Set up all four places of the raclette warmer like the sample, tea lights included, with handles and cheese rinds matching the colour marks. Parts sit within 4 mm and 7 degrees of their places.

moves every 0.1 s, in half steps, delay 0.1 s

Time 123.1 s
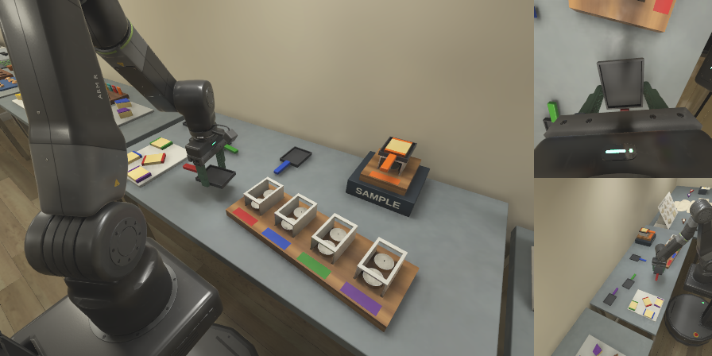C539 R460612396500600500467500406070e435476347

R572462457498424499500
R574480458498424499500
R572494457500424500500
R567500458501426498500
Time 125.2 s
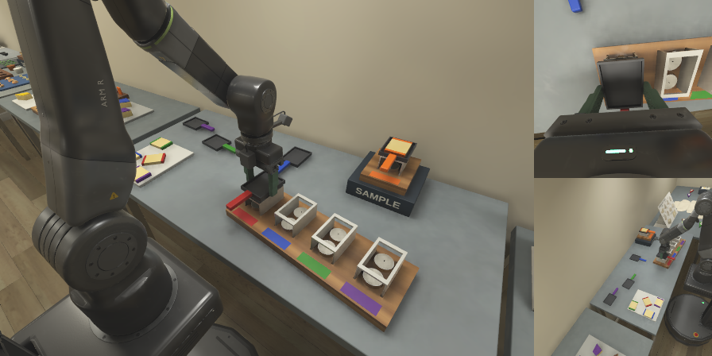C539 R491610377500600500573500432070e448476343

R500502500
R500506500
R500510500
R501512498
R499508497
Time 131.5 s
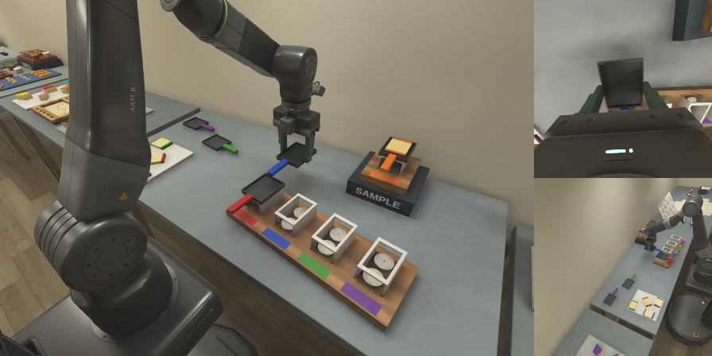C539 R513602394500600500576500435070e458482351

R491498415498502499500
R491498415498504499500
R491498415
R492498419500502500500
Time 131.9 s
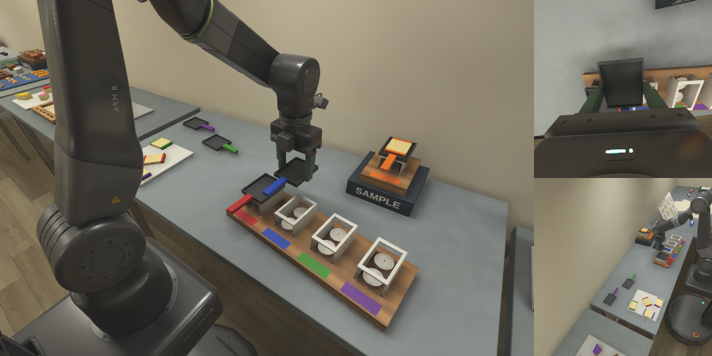C539 R512602375500600500574500433070e455478341

R492500425500504500500
R494508439
R495518454
R495526471
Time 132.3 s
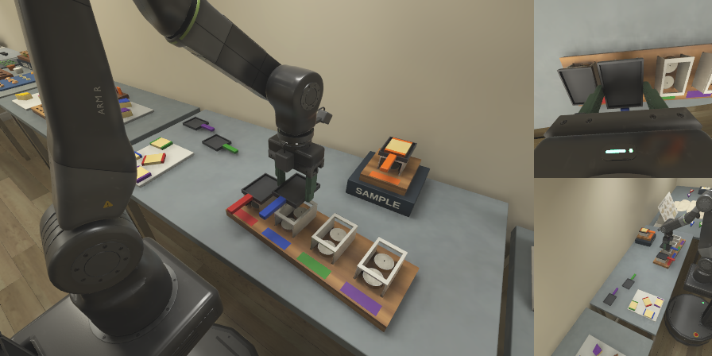C539 R511604361500600501573500432070e454476336

R498530482
R498522493
R499510497
R498502499
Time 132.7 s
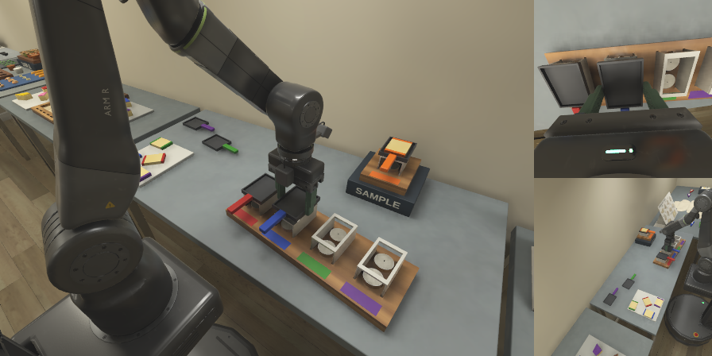C539 R510609359500600500573500432070e457477337

hold
hold
R500502500
R500506500500502500500
R498510499
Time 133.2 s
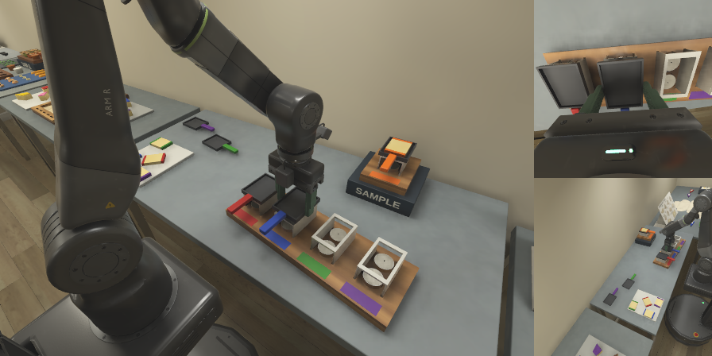C539 R511609359500600500573500432070e457477338

R498512499
R498510499
R498504499498500499512
hold
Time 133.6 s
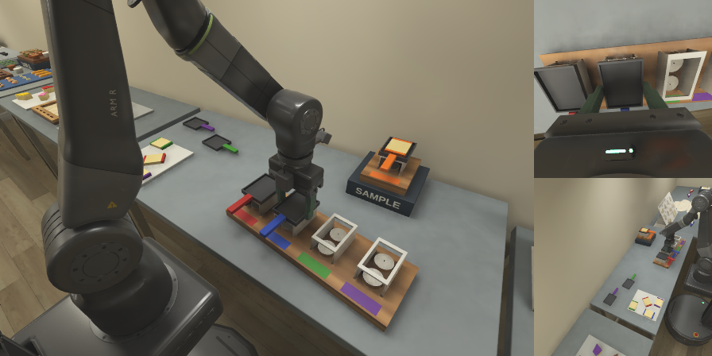C539 R510612359500600500573499431070e459478339

hold
R500500500
hold
hold
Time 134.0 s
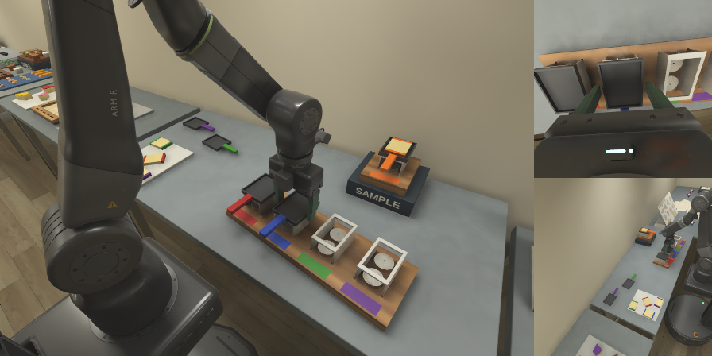C539 R511612359501600499573499431082e460478340

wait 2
R498488499
R496476501502498501500
R490464511502494501500
R483458526500490500503
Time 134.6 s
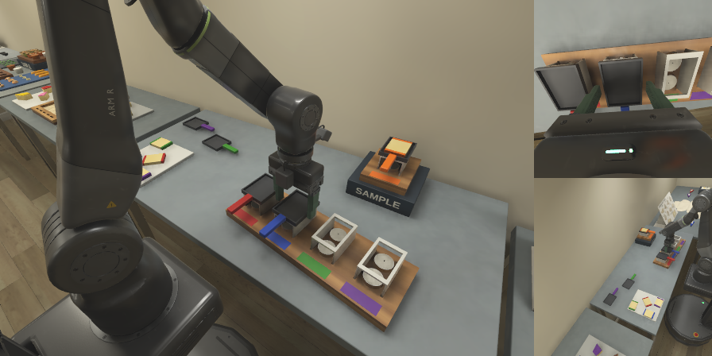C539 R510610359500600500573500432082e458478338

R470470545500480500500
R459486564500472500500
R452496579500466500500
R447498586500464500500
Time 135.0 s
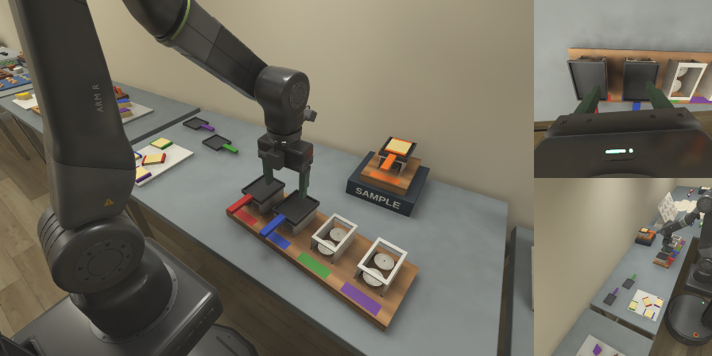C539 R503603371501600500584499446085e450476339

R447500587500462500500
R447500587500462500500
R447500587502462501500
R445500587501462503500
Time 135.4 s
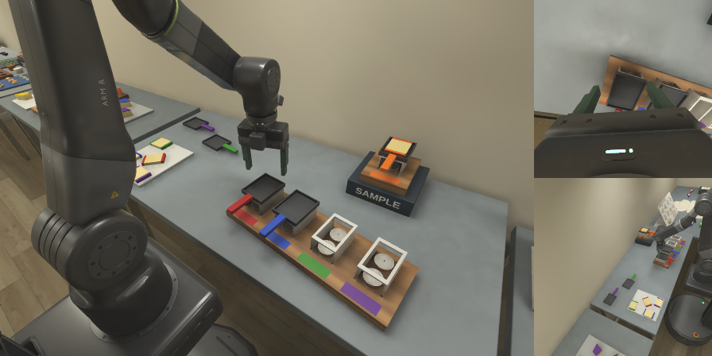C539 R491603391501600499596499472085e446477347

R445500587501462503500
R447500587502462501500
R447500586500462500500
R446500585500462500500
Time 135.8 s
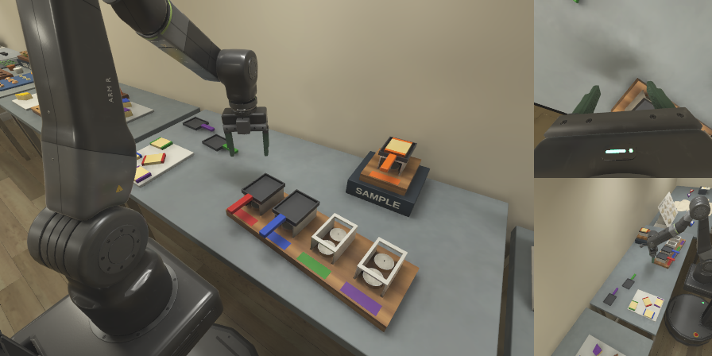C539 R479603410501600500600499502085e442480357

R447500587502462501500
R447498586501462503500
R447498586501462503500
R447500586502462501500
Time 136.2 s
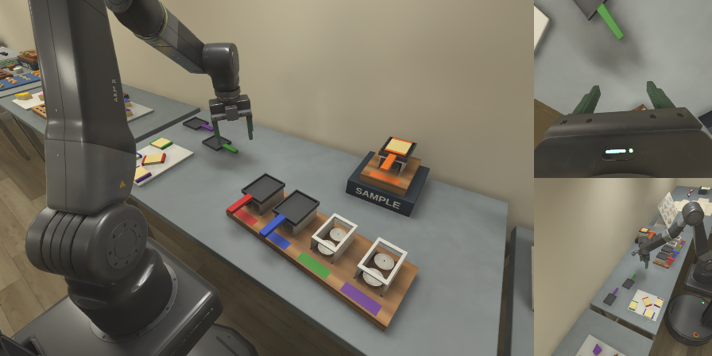C539 R469603428500600499596500527085e439484365

R446500585500462500500
R446502583500462500500
R451514581502466501500
R456530574502468501500
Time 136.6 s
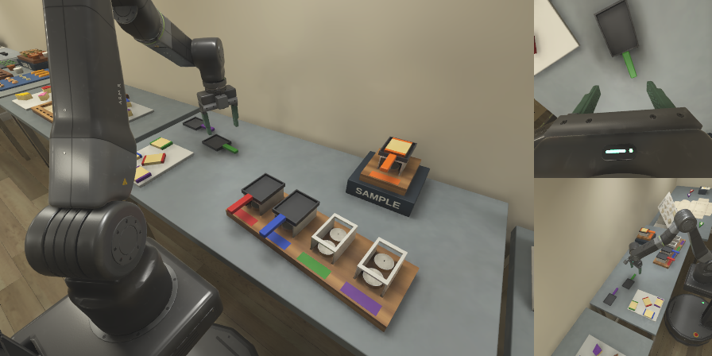C539 R455604450501600499582500557085e433492380

R463548559502472501500
R470560545502480501500
R482554528502488501500
R491542514502492501500
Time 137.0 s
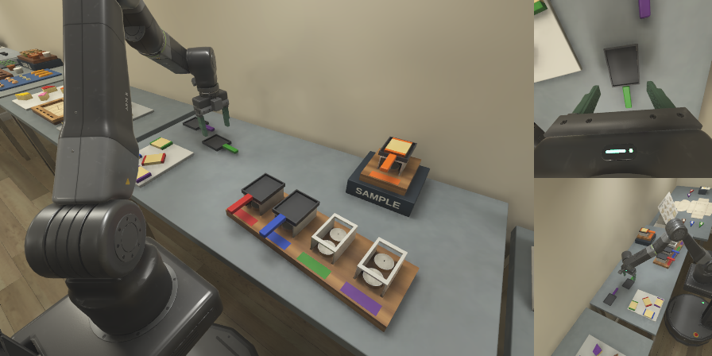C539 R448616462500600499570500571085e430502391

R497526503
R498510499
R501502498
hold
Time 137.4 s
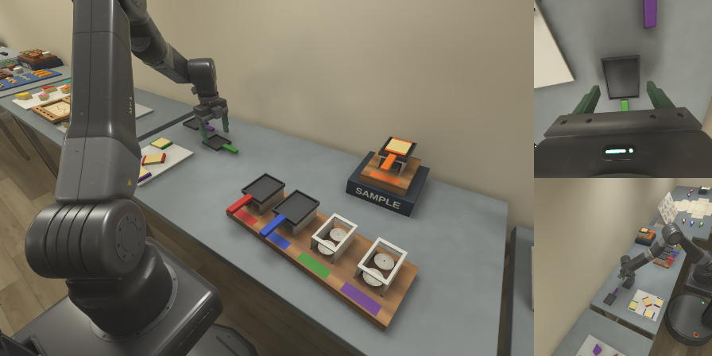C539 R447621464500600500568500573085e430504393

hold
hold
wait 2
R502496494
hold
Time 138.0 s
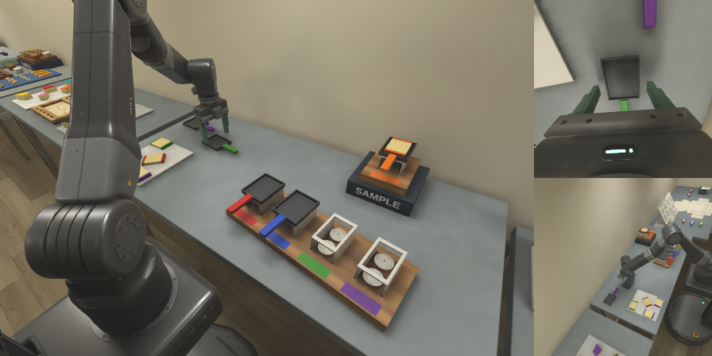C539 R447621464500600500568500573085e430504393

hold
hold
R499510497
R499524497
R501530498
